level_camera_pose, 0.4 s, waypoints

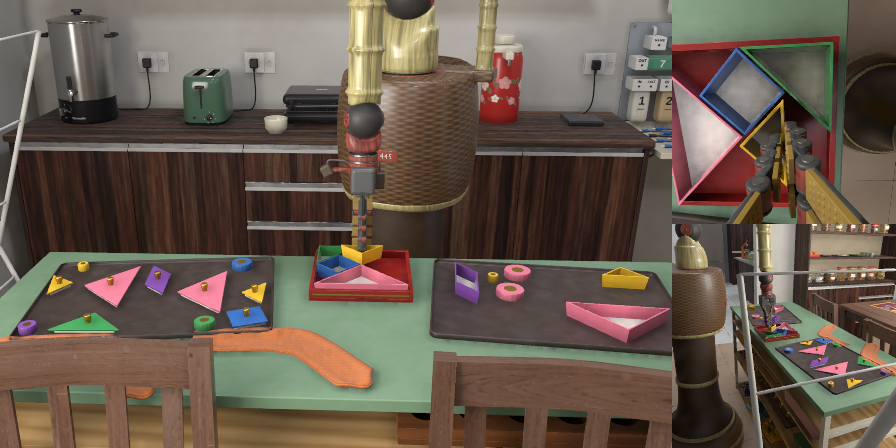R 57 606 1459, -1 100 -7, 4 7 100, 2. Base. Camera 675, 0 36 93, 100 0 0
R514652615499600493504507600002 B500500500

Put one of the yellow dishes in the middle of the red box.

R514657615499600493504507600000
